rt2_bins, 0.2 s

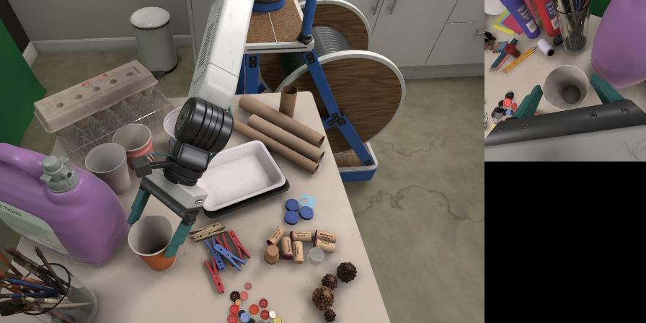R 560 902 111, 49 51 -71, 72 -70 0, 93. Camera 424 1192 666, -6 -63 -78, -100 9 1

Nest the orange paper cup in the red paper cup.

0 128 128 128 127 127 128 46
